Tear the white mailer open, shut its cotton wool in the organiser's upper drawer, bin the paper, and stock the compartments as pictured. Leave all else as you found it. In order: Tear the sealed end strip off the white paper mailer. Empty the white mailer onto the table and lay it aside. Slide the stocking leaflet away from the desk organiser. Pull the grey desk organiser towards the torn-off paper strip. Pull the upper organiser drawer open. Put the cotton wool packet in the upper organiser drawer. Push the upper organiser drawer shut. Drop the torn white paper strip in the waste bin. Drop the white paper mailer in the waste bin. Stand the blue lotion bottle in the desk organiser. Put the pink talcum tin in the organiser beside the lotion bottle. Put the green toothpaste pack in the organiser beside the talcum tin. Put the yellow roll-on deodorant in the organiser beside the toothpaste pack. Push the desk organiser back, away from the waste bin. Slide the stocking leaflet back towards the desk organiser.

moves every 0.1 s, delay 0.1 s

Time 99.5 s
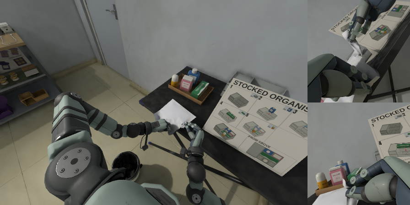C548 R542625324461521590584467544000t512532606i522539605m507542607r492536547e584636226 L522644327561577519427564477000t513465606i522459605m503459607r492464547e418586323 E535548

R507481508496504509500e491500512
R507481508496504509500
R507481508497504509500
R509481510498504507500
R511480510498503504500
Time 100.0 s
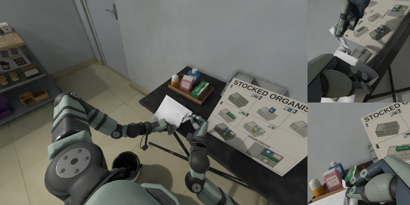C548 R546615329464521591591485539000t512532606i522539605m507542607r492536547e580635233 L522644327561577519427564477000t513465606i522459605m503459606r492464547e418586323 E535548

R511480510498503503500i496493497
R511480510499503503500
R510480511500503503500
R511480511500503504500e498492512
R511481511499503504500e498492512
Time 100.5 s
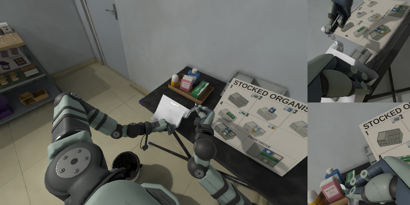C548 R552605336468521592594492534000t512532606i521537604m507542607r492536547e580630241 L522644327561576519427564477000t513465606i522459605m503459606r492464547e418586323 E535548

R511480510499503503500e499491513
R511480510499503503500
R510481510499502503500
R506488505
hold
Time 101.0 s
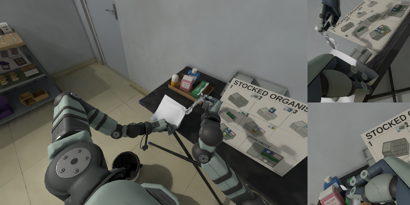C548 R557595342471521593595499530000t511531606i520537604m507541607r492536547e579625248 L522644327562576519427564477000t513465606i522459605m503459606r492464547e418586323 E535548

hold
hold
R500500499
hold
R501497499t503521493i497496498m497490495
R505490502
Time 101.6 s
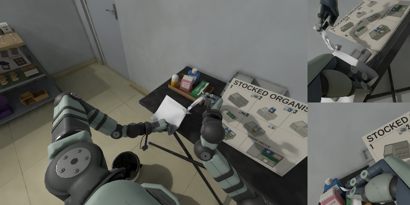C548 R558594343471521593595500530000t511532606i520537604m507542607r492536547e579624248 L522645327561577519427564477000t513465606i522459605m503459606r492464547e418586323 E535548

R508483505t503520493
R510480507
R511479507t504520494
R510480507m497491495e491499507
R510480507e489498509
